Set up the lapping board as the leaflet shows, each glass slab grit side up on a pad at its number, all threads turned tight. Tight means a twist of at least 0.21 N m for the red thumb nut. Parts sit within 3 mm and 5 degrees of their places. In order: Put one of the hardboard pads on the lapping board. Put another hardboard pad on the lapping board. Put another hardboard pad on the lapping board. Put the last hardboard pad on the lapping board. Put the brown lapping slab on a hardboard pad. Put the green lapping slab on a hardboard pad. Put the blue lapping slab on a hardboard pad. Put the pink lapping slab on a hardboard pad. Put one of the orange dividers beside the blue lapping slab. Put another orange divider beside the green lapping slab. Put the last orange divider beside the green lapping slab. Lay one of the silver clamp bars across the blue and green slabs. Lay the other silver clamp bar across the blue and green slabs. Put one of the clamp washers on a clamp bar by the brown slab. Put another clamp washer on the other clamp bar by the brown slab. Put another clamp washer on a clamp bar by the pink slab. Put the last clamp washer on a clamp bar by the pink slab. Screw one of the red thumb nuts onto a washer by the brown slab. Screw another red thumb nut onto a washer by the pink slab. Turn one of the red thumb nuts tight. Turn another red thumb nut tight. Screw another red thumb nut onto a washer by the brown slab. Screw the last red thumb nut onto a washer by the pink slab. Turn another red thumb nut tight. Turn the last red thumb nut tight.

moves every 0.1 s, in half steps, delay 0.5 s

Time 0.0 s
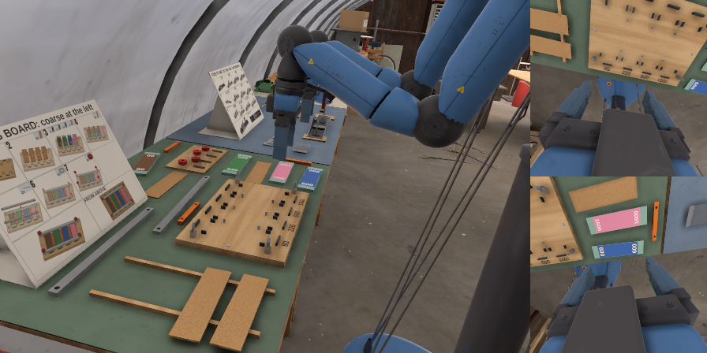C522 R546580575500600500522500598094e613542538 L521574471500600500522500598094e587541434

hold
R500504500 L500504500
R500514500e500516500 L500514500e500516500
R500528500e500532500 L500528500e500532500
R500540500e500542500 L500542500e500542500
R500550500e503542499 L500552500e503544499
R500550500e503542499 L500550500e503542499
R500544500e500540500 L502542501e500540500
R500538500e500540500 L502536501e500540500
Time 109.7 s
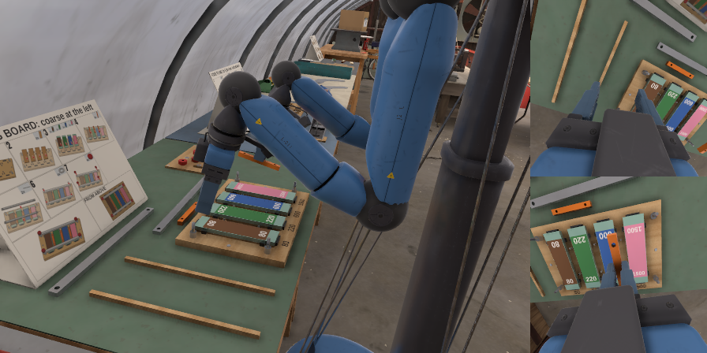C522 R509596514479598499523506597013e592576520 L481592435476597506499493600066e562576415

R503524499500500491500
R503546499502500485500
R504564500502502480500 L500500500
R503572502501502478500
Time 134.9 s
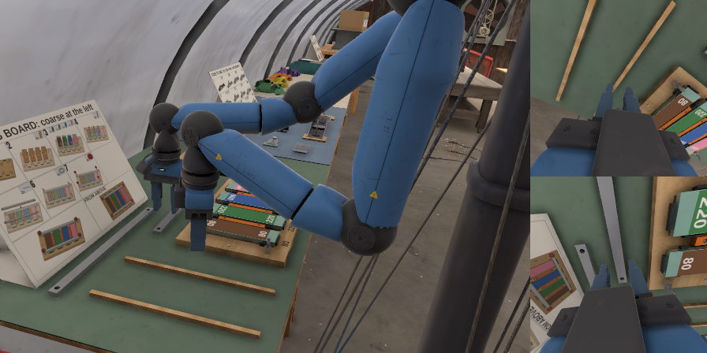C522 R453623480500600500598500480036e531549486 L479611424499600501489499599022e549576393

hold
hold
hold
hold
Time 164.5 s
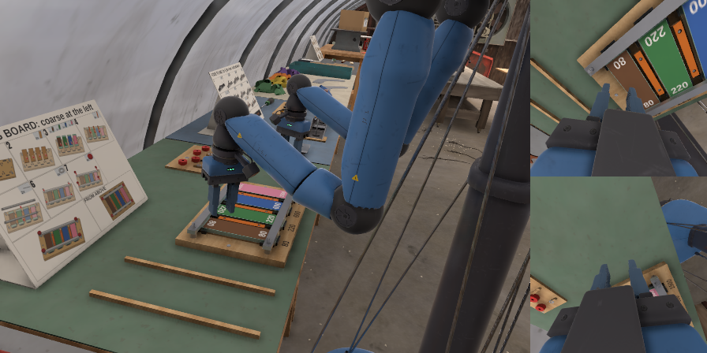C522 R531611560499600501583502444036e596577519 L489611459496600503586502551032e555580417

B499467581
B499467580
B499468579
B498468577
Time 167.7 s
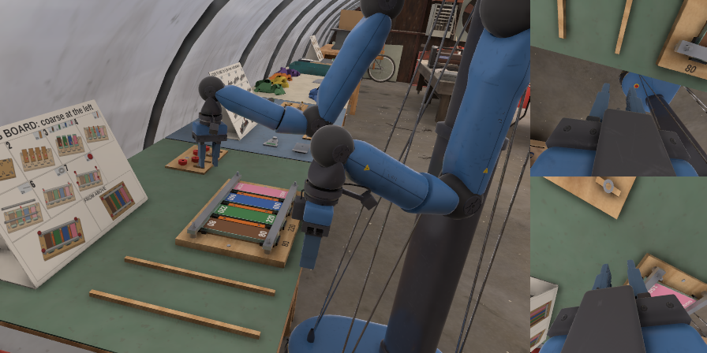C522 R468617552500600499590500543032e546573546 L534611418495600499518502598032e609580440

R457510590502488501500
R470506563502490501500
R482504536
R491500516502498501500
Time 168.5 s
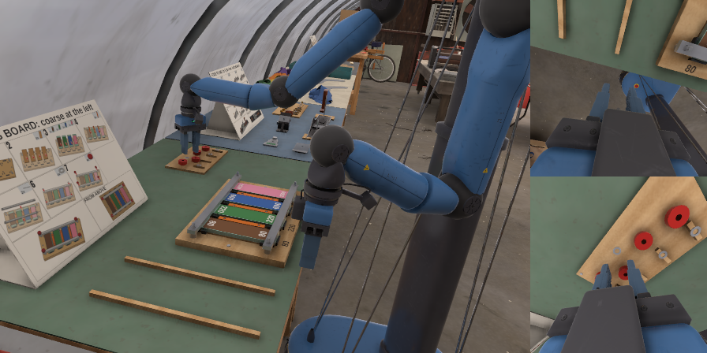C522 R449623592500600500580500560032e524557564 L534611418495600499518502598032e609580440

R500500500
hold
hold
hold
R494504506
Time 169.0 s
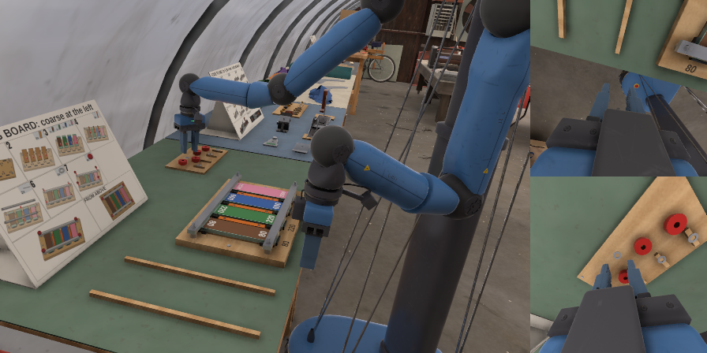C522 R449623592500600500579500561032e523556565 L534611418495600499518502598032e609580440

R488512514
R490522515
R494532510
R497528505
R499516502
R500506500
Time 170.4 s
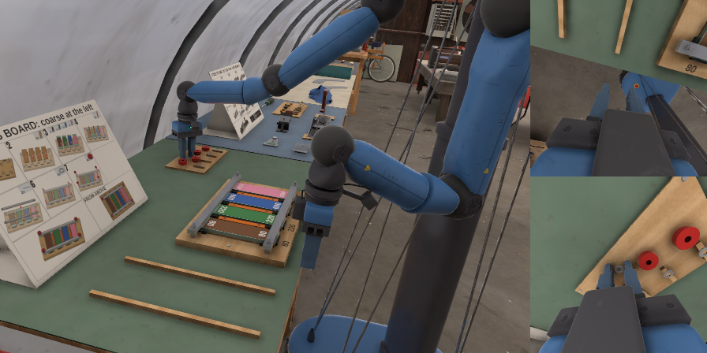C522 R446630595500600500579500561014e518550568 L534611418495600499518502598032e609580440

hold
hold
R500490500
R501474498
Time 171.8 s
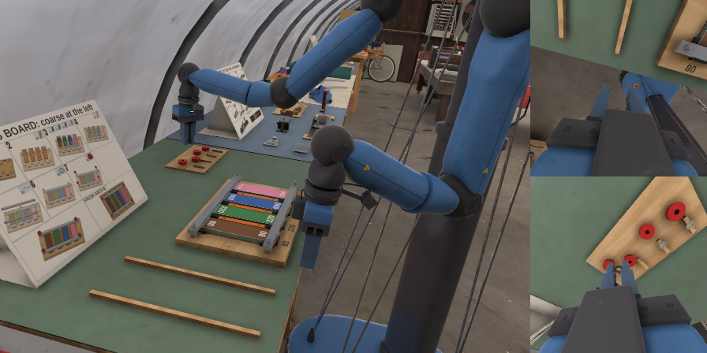C522 R449611580499600501577500564014e527561557 L534611418495600499518502598032e609580439

R524500374500490500500
R523500376500490500500
R522500377498490499500
R524500378498492499500
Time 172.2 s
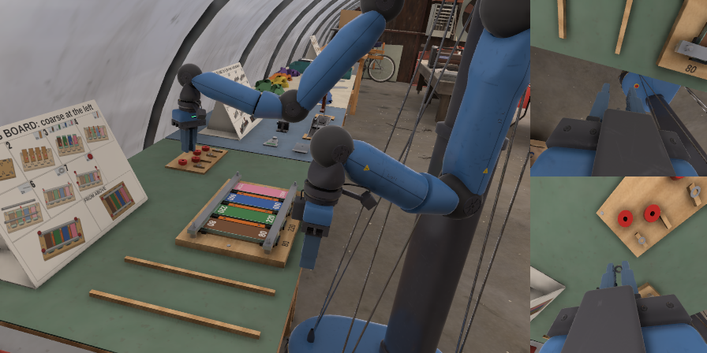C522 R454610554500600500572500569014e534567546 L534611418495600499518502598032e609580439

R525500377498492499500
R523498376498490499500
R523498376500490500500
R522500377499492502500
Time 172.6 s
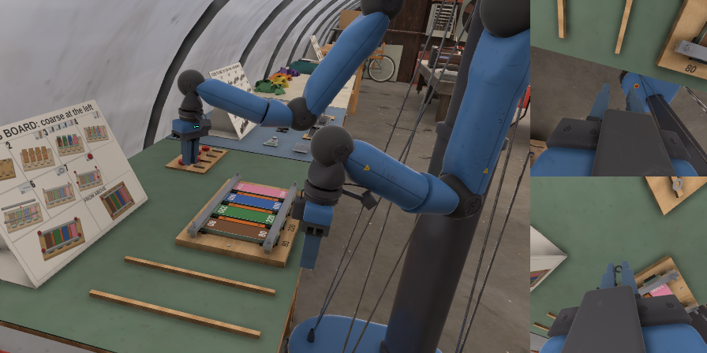C522 R460611526500600501567500574014e537568536 L534611418495600499518502598032e609580439

R524500378497492501500
R523498380498490499500
R521498388500490500500
R519500401500492500500
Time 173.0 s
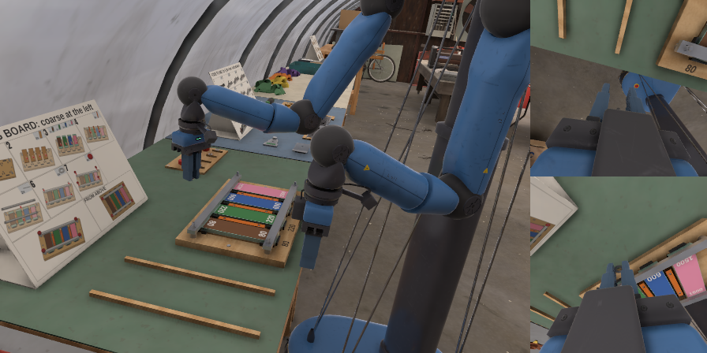C522 R465611499500600501562499578014e538567525 L534611418495600499518502598032e609580440

R513510432497496501500
R507518463497498501500
R503520486
R501518498
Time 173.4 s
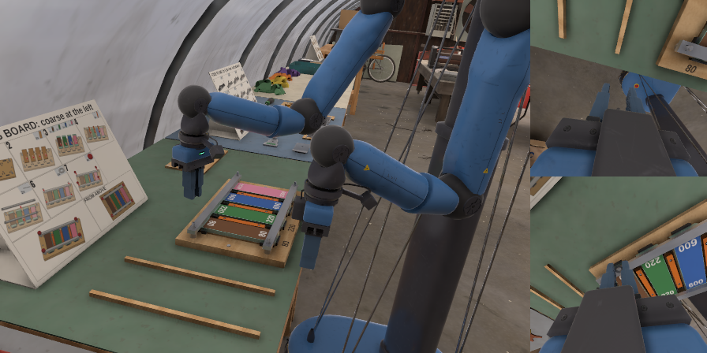C522 R470611472500600501556499583014e536562513 L534611418495600499518502598032e609580440

R499516502
R499514502
R500506500
hold
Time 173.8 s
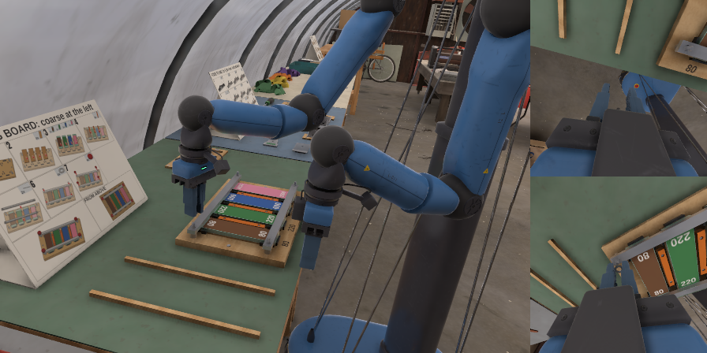C522 R473613459500600500554500584014e535559508 L534611418495600499518502598032e609580439

hold
hold
hold
R500502500
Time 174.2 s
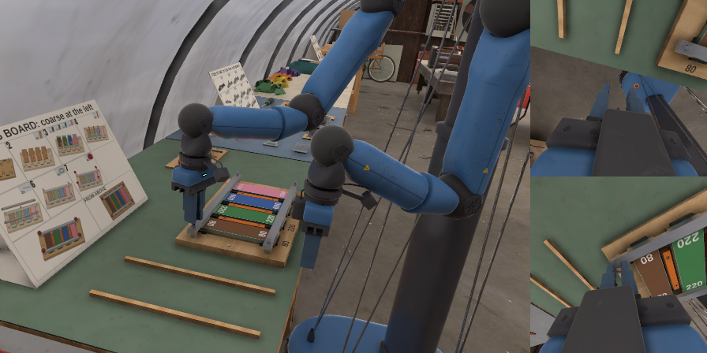C522 R473617459500600500554500584014e536559508 L534611418495600499518502598032e609580440

R500504500
R498508499
R500510500
R500508500
R500510500
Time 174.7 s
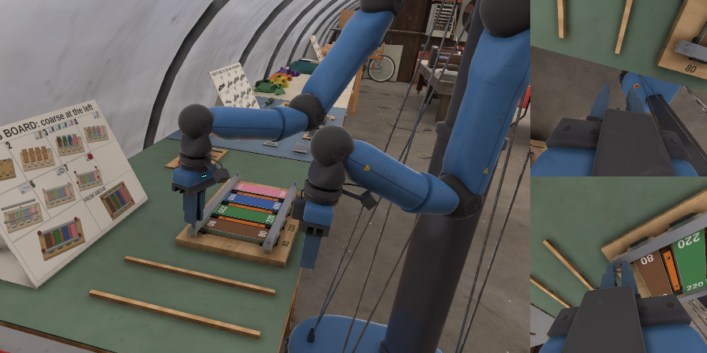C522 R473617459500600500554500584014e536559508 L534611418495600499518502598032e609580440

R500510500
R500510500
R500508500
R500504500
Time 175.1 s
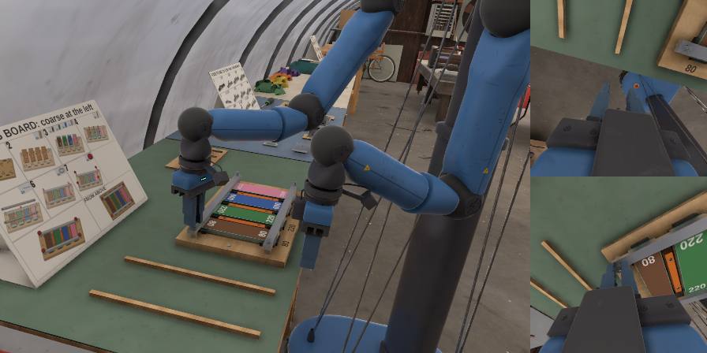C522 R472619459500600500554500584014e536559508 L534611418495600499518502598032e609580440

R502502501
hold
hold
R500502500500500500512
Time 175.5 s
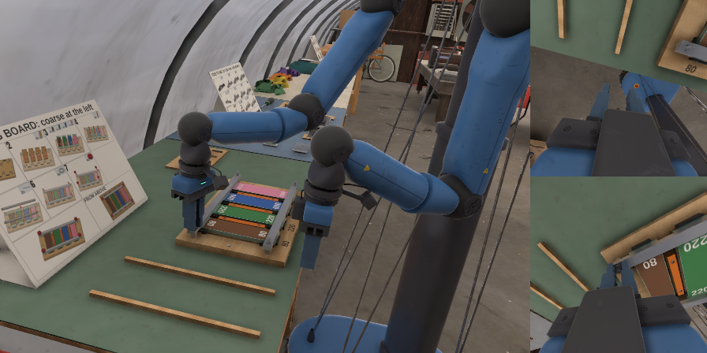C522 R472621459500600500554500584014e535559508 L534611418495600499518502598032e609580440

hold
hold
hold
hold
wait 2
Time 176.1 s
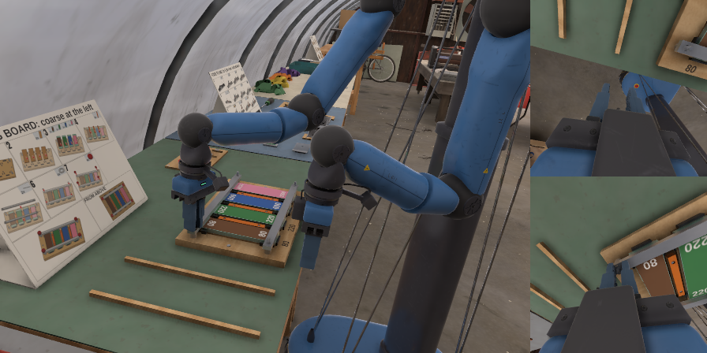C522 R472621459500600500554500584014e535559508 L534611418495600499518502598032e609580440

hold
R501488503 L503500490500496500500
R501472507500500500506 L507500479500492500500
R498456529500498500500 L512500458500486500500
R496452557500494500500 L517498441500478500500
R493470590500492500500 L521498434499476502500
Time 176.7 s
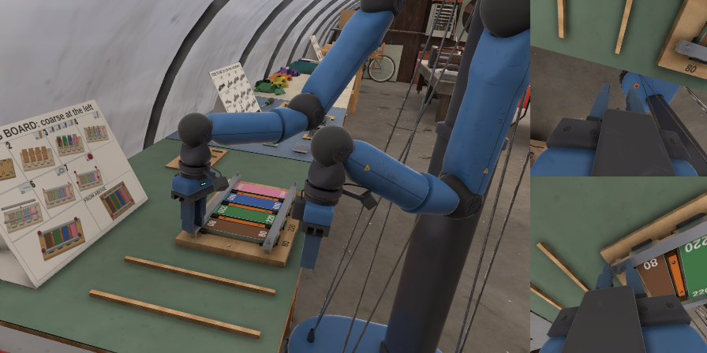C522 R472621459500600500554500584026e535559508 L534611418495600499518502598032e609580440

R490490616501490498500 L521500438497478501500
R490500629501488498500 L515500453498482499500
R491502632500488500500 L509498471498488499500
R490502629502490501500 L505500487
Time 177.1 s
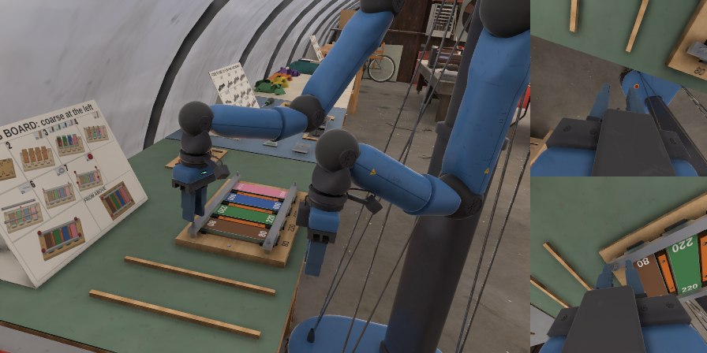C522 R472613466500600500552500585026e537562512 L536611409495600499507502600032e608580439

R490500629503490499500
R491500628501488498500 L500500500500500500500
R491500628500488500500
R492500630502490501500
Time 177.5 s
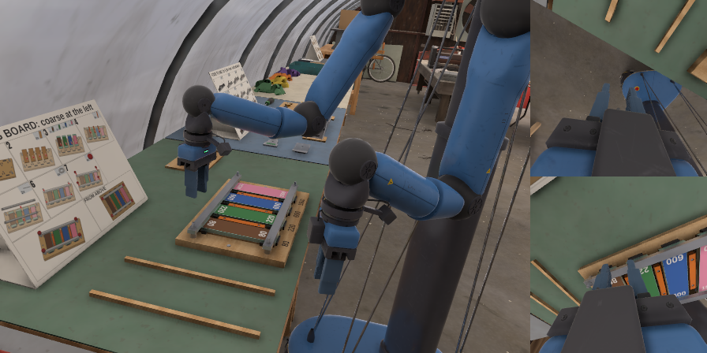C522 R470612492500600499545501589032e541569525 L539611399495600497494502600032e607580438

R490500629502490501500
R490500629503488499500
R490500629503488499500
R488500628502488501500
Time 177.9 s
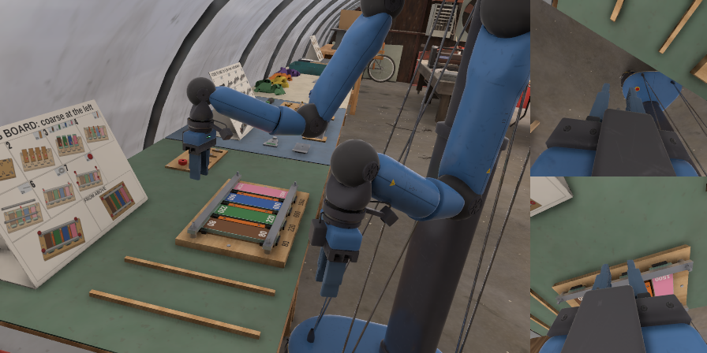C522 R468612520500600499537501593032e544572536 L539611398495600497493503600032e607580438

R489504622502490501500
R493520604500492500500
R496538578500494500500
R496540544502496501500
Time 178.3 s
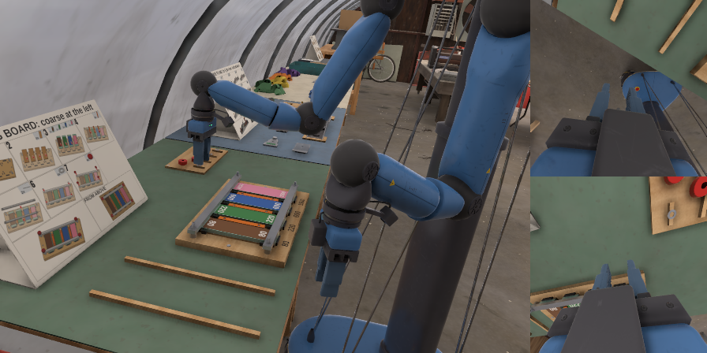C522 R466612549500600500529500596032e543572545 L539611398495600497493503600032e607580438

R497532514
R500518500
hold
hold
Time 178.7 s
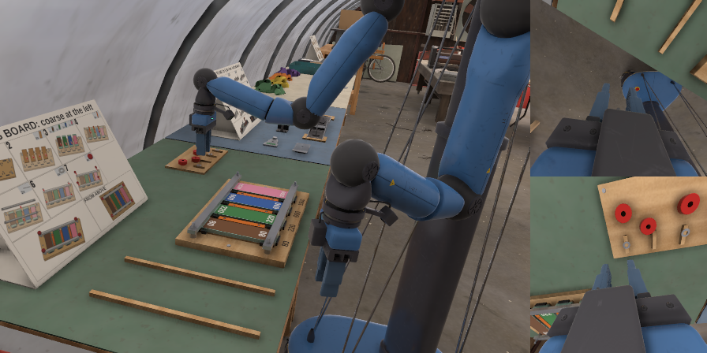C522 R464617571500600499522501597032e541570553 L539611398495600497493503600032e607580438

hold
hold
R490504501
R483510502
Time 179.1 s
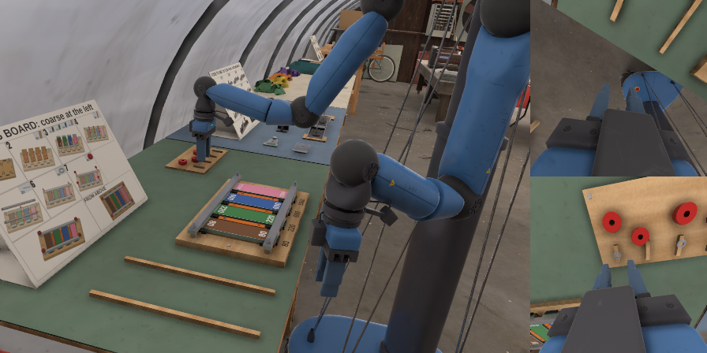C522 R464621573500600500522500598032e541570554 L539611398495600497493503600032e607580438

R485524503
R489534503
R494526503
R497514501
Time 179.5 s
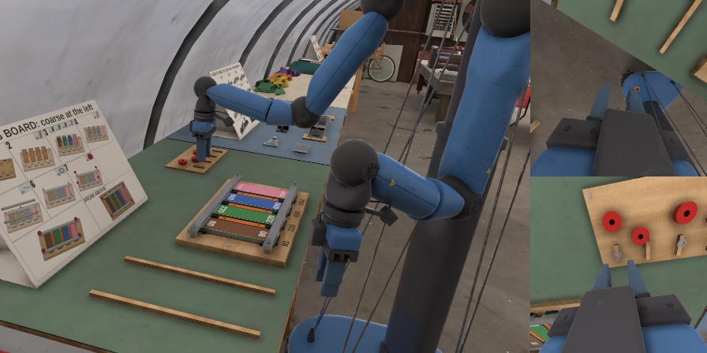C522 R463621573500600500522500598032e540570554 L539611398495600497493503600032e607580438

R500506500
R501504498
hold
hold
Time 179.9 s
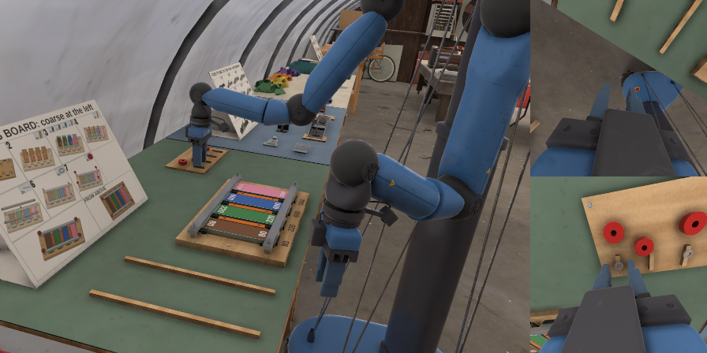C522 R460627574500600500522500598032e538568554 L539611398495600497493503600032e607580438

R500498500500500500468
hold
hold
hold
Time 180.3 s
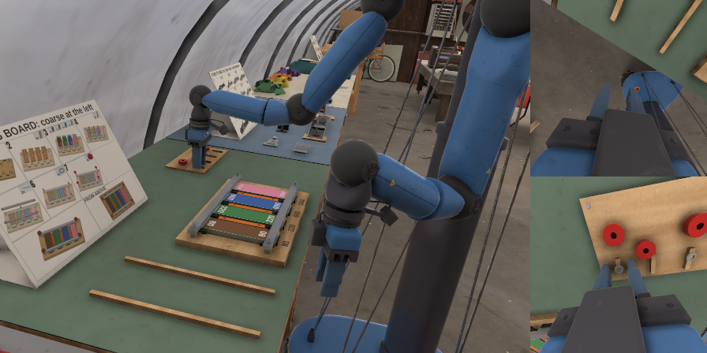C522 R460628574500600500522500598032e538568554 L539611398495600497493503600032e607580438

hold
hold
hold
hold
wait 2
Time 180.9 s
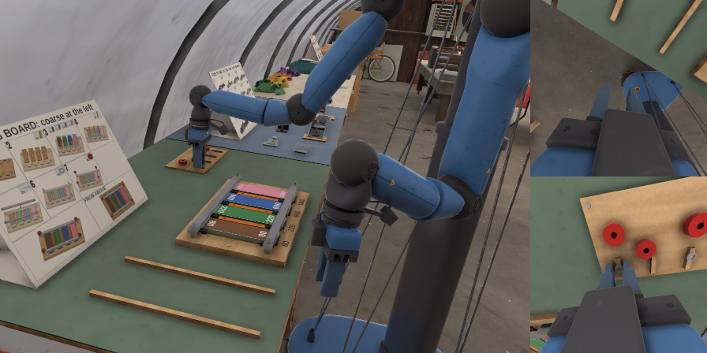C522 R460628574500600500522500598015e538568554 L539611398495600497493503600032e607580438

R500488500
R501470498
R505446491
R511428476500498500500
R526434446500496500500
R540452412500492500500
R548474394500490500500
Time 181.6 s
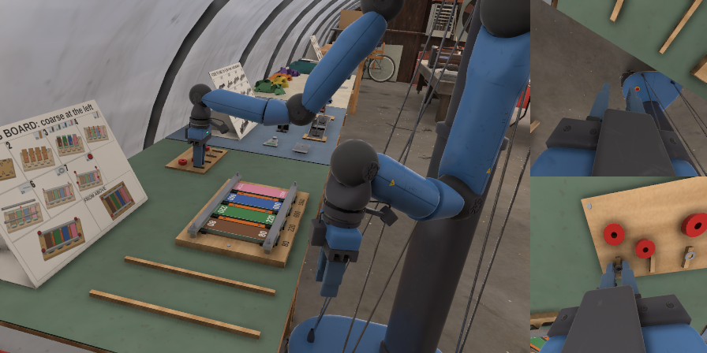C522 R460625573500600500522500598015e538568554 L539611398495600497493503600032e607580438

R550492386500492500500
R551500384500492500500
R551502384497490501500
R551502384497490501500
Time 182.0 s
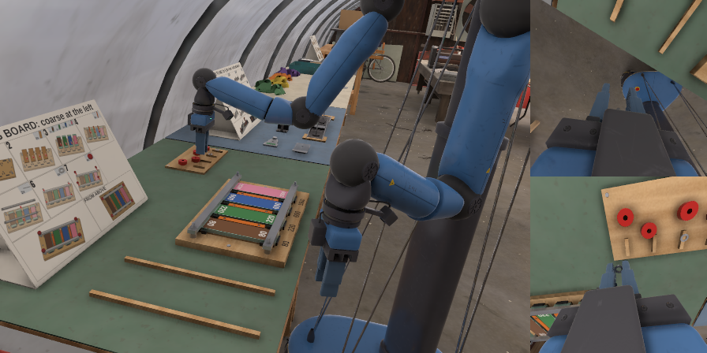C522 R465612562499600500518500598015e543571550 L539611398495600497493503600032e607580438

R552500385497492501500
R552500385497492501500
R551502384498490499500
R551502384498490499500
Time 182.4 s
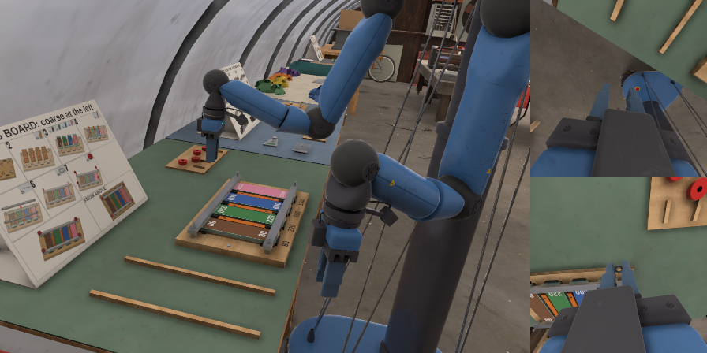C522 R476611537498600500512500599015e554576542 L539611398495600497493503600032e607580438

R551500384498490499500
R552500385498490499500
R552500385497492498500
R551500384497492498500
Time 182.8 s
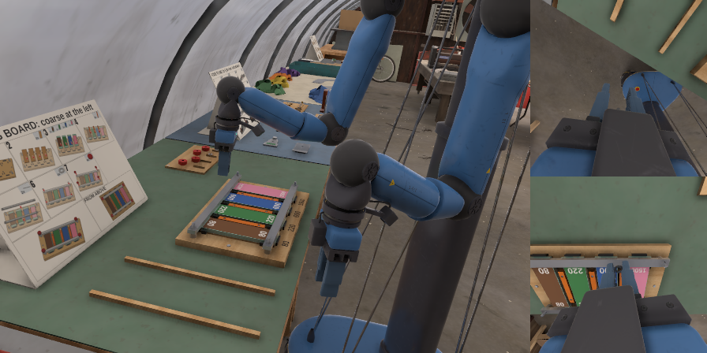C522 R487611512497600500505500600015e561577537 L539611398495600497493503600032e607580438

R551500384499490497500
R552502385501490498500
R552500385499490497500
R549500392499492497500
